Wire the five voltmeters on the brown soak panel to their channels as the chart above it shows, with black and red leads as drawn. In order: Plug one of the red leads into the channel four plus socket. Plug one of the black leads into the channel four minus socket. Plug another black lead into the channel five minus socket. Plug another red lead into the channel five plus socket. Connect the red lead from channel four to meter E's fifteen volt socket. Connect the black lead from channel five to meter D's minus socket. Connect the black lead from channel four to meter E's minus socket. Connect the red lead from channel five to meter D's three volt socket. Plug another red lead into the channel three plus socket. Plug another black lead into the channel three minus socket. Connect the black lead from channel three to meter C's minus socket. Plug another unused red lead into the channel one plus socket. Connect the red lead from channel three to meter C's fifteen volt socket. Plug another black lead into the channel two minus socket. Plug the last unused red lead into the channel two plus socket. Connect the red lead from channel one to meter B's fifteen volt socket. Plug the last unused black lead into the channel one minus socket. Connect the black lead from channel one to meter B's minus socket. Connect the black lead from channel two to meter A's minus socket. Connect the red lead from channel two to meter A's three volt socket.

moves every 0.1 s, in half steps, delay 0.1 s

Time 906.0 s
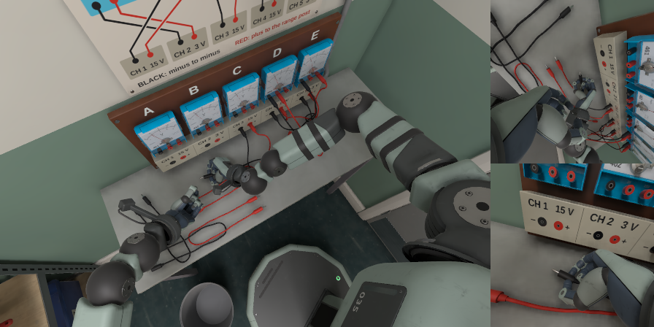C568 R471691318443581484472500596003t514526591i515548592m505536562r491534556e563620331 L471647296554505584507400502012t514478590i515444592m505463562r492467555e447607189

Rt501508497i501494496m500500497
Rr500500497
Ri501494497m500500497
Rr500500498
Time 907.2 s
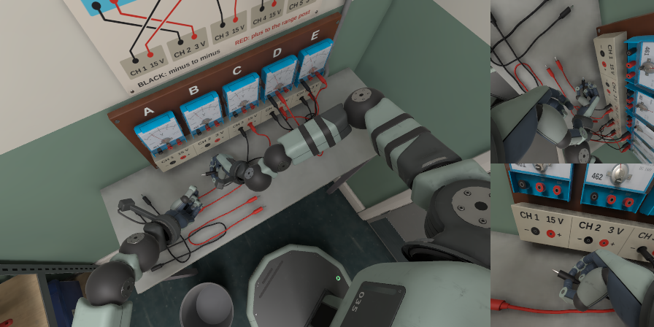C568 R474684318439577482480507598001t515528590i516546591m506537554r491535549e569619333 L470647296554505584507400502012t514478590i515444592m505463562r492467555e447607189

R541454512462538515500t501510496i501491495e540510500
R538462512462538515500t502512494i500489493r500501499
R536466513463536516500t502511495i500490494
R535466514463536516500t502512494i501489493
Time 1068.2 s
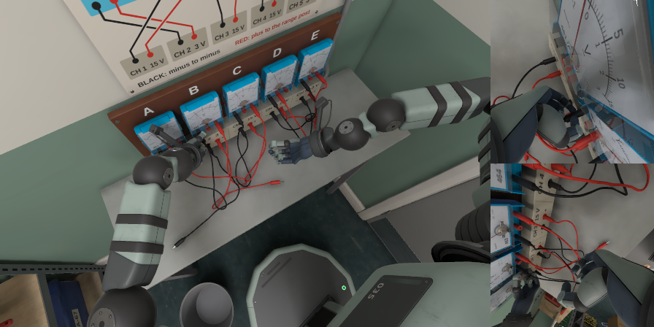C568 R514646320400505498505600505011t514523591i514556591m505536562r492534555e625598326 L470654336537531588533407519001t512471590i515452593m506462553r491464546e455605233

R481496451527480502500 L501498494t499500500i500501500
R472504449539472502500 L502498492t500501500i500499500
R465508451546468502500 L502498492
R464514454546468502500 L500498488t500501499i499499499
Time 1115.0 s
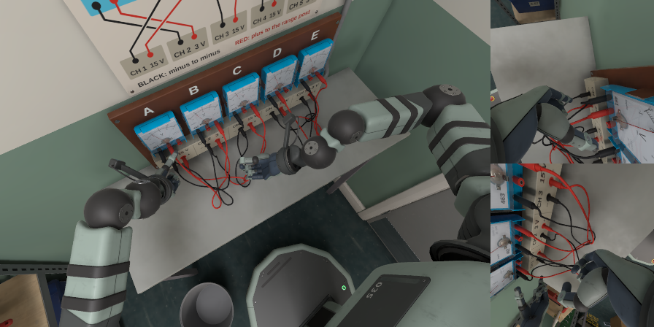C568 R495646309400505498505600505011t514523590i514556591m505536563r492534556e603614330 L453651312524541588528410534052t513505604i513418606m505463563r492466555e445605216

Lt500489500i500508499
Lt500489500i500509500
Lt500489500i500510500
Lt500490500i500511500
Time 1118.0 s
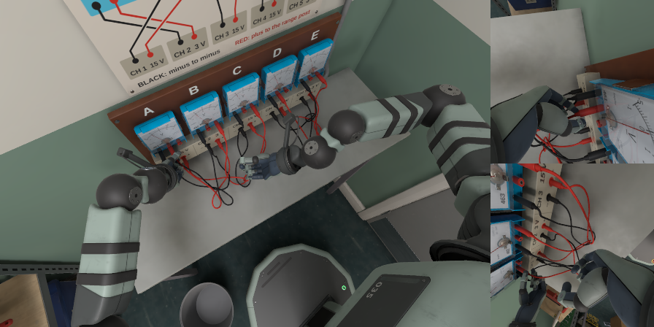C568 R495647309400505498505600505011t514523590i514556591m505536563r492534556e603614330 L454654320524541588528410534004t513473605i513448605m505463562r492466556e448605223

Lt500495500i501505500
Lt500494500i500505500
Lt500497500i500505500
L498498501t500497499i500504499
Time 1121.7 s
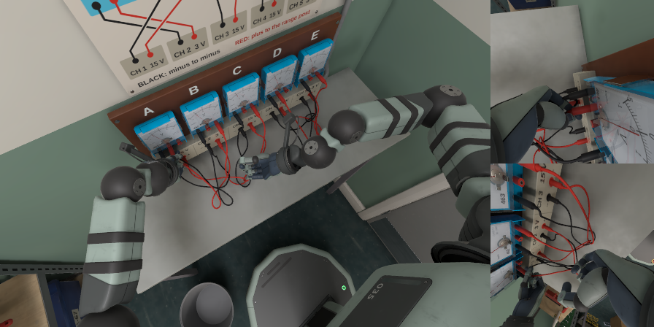C568 R494647310400505498505600505011t514523590i514556591m505536563r492534556e603614330 L454655323523542588528411535000t507454600i515463602m505462552r492464547e450605227

L499492506
L496492512
L493490519
L490490525
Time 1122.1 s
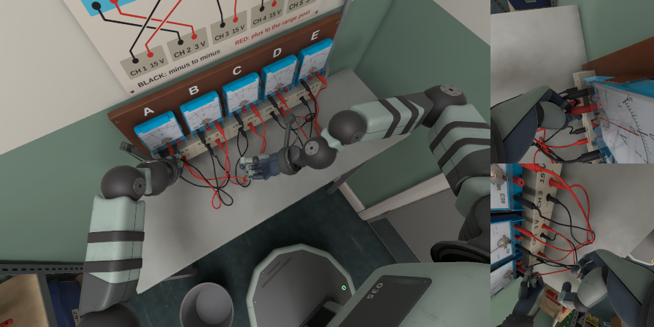C568 R495646309400505498505600505011t514523590i514556591m505536563r492534556e603614330 L454655323524542587528411536000t507454600i515464602m505462552r492464547e450605227

L491492527
L493492526
hold
L489492521
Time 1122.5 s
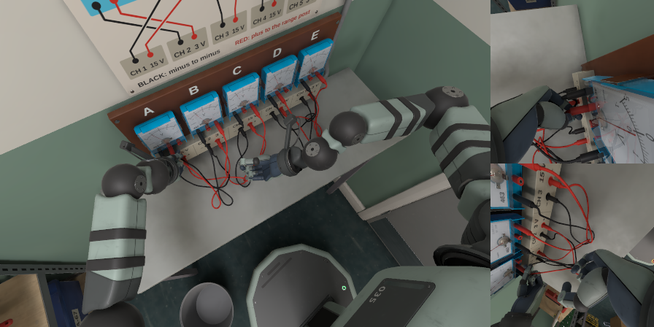C568 R495646308400505498505600505011t514523590i514556591m505536563r492534556e603614330 L454655324524543587528411536000t506453599i515464602m505462552r492464547e451604229

hold
L488490519
L489488521
L491486523
L492488521
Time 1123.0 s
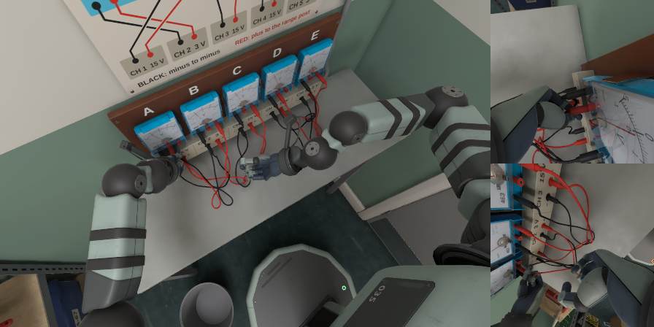C568 R495646309400505498505600505011t514523590i514556591m505536563r492534556e603614330 L454655324523543587528411536000t506453599i515464602m505462552r492464547e451604229

L493488523
hold
hold
hold
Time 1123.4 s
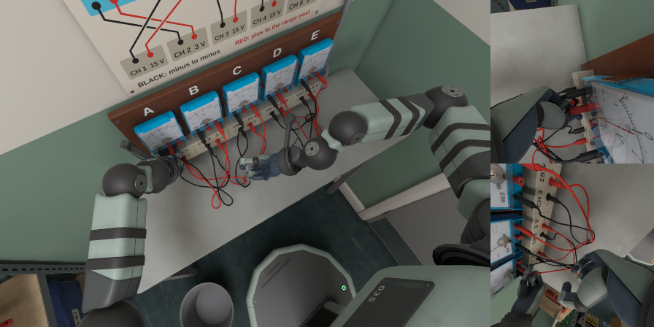C568 R495646309400505498505600505011t514523590i514556591m505536563r492534556e603614330 L454655324523543587528411536000t506453599i515464602m505462552r492464547e451604229

L497492511
L502494499t510484491i504520487
L504496495t508493497i502511494m500501503r500501502
L505496492t505512503i499492501m500502507r500501504
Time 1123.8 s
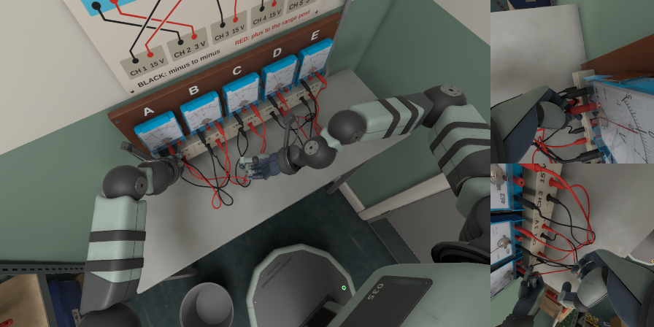C568 R495647310400505498505600505011t514523590i514556591m505536563r492534556e603614330 L455656324523542588528411535000t507453599i516464602m505462552r492464547e451604228

L505496492t503523505i497481503m500501509r500503506
L505496492t504526504i497477503m500501506r500502507
L502494480t504521504i497475503m500500505r500501505
L500490467t504509501i499488501m500500504e487508472
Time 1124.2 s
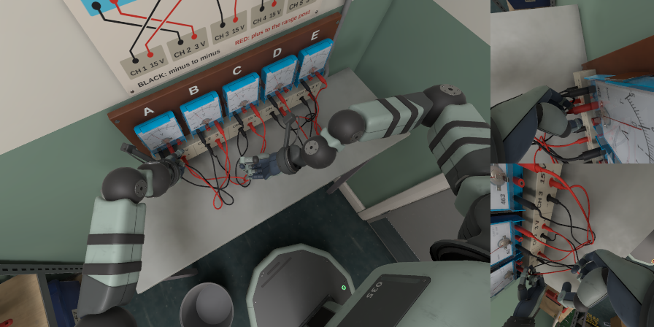C568 R495646309400505498505600505011t514523590i514556591m505536563r492534556e603614330 L455655322524541588528411535007t510474604i513446605m505464559r492467554e450605226

L498482452i499498501m500500504e482506464
L498480444i500503500m500499502
L499486461
hold
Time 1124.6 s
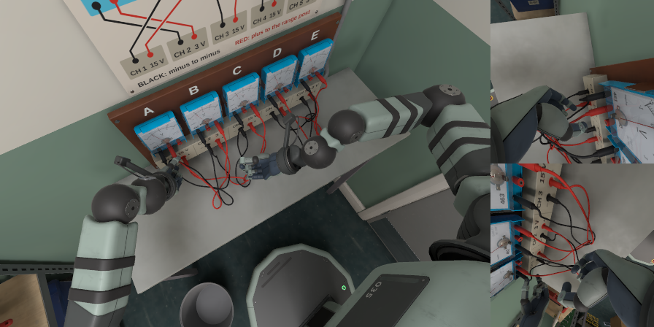C568 R495647309400505498505600505011t514523590i514556591m505536563r492534556e603614330 L454652313524541588528410534015t513479604i512440605m505464563r492466556e446605218

Li500501500
hold
hold
hold
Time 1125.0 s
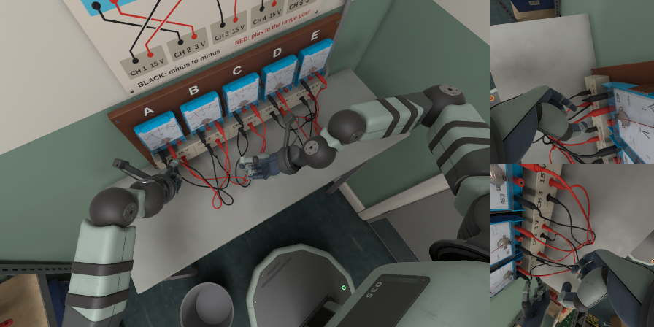C568 R495647310400505498505600505011t514523590i514556591m505536563r492534556e603614330 L455652313524541588528410534015t513479604i513441605m505463563r492466556e445605217

Lt500501501i500499501
Lt500507502i500491502
Lt500518501i500482501
Lt500526499i500475498
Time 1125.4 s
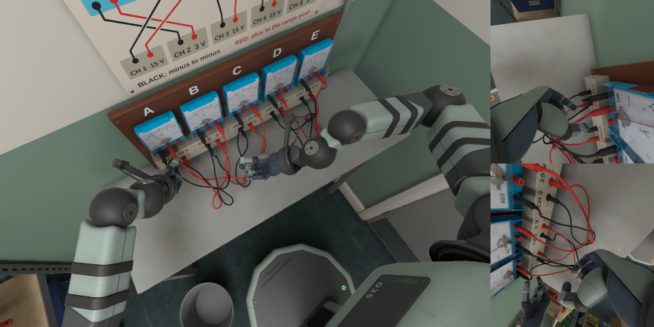C568 R495647309400505498505600505011t514523590i514556591m505536563r492534556e603614330 L455652312524541588528410534022t512483606i512436607m505463563r492466556e445605217

Lt500524498i500479497
hold
hold
hold
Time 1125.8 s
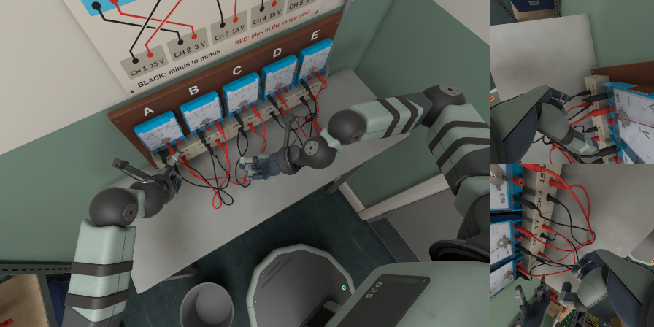C568 R495647309400505498505600505011t514523590i514556591m505536563r492534556e603614330 L454652312524541588528410534059t512509603i512412604m505463563r492466556e445605217

hold
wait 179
Rt500499500 L501496494
R507496493t500496500i500504500 L498484485
R514494489t499492500i499507500 L495468470e486468478
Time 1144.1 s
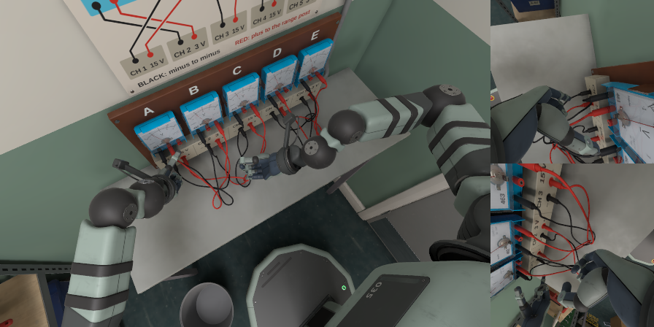C568 R495647309400505498505600505012t514522590i514557591m505536563r492534556e603614330 L455651312524541588528410534061t512510603i512411604m505463563r492466556e445605216

R524490482t499491501i499510500 L489456448e477452453
R531488478t499490501i499510501 L482448426e476452435
R533488474t499489505i499511505 L479450414e478454424
R533488474t500488509i500508508 L478454412e484460418
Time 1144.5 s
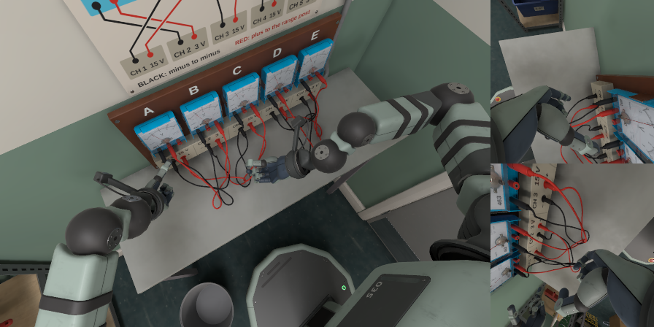C568 R500645306400505498505600505028t513512592i513568592m505536563r492534556e606612330 L451642300524541588528410534061t512510603i512411604m505463563r492466556e441597207

R534486476t500488511i500511511 L477458415e492462415
R533488477t503488509i500510509 L478462417e497470419
R528490480t502489504i500508505 L482468431e501482433
R519492486t499492500i500506500 L488478451e504482455
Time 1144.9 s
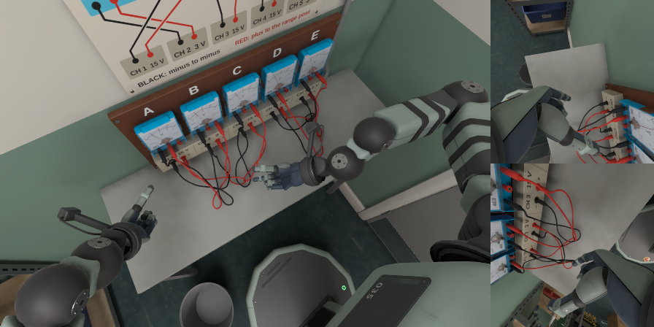C568 R507642301400505498505600505052t514495604i513584605m505536563r492534556e611610329 L446634283524541588528410534061t512510603i512411604m505463563r492466556e439589189

R510496494i500504499 L494490475
hold
hold
R502500499
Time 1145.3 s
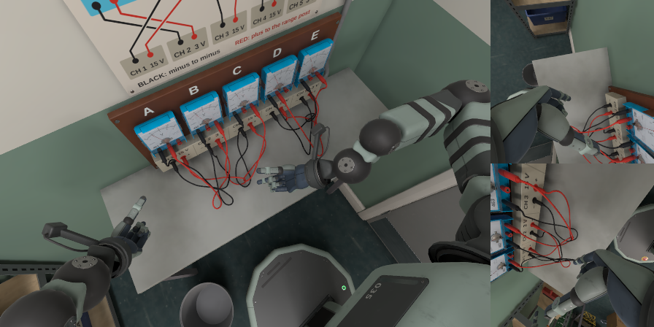C568 R508641300400505498505600505060t513490603i513588604m505536563r492534556e612610329 L445632278524541588528410534061t512510603i512411604m505463563r492466556e439587182

hold
hold
hold
L502498499
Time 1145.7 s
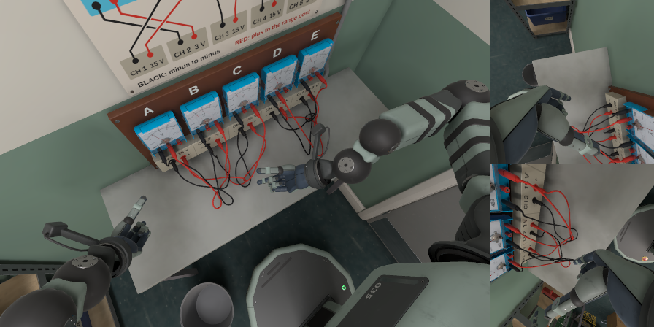C568 R508642300400505498505600505060t513490603i513588604m505536563r492534556e612610329 L445632278524541588528411534061t512510603i512411604m505463563r492466556e439587182

hold
hold
hold
hold
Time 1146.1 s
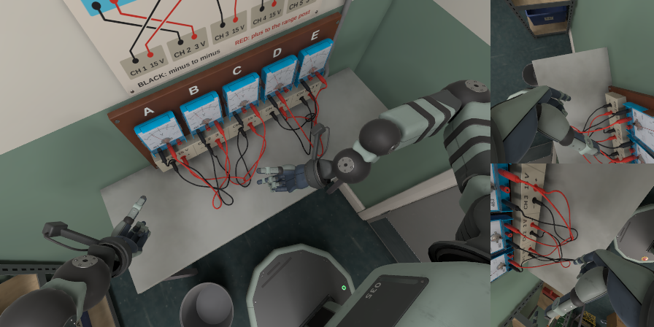C568 R508642300400505498505600505060t513490603i513588604m505536563r492534556e612610329 L445632278524541588528411534061t512510603i512411604m505463563r492466556e439587182

hold
hold
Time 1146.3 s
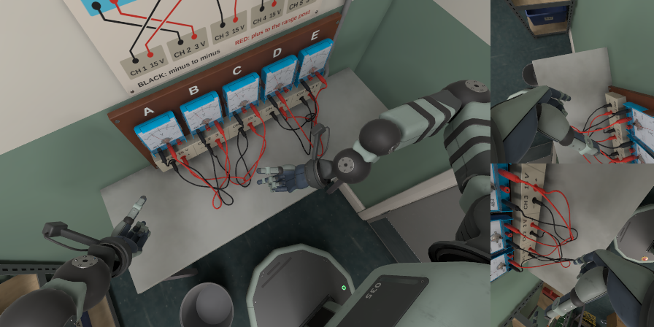C568 R508642300400505498505600505060t513490603i513588604m505536563r492534556e612610329 L445632278524541588528411534061t512510603i512411604m505463563r492466556e439587182

hold
hold
hold
hold
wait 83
done
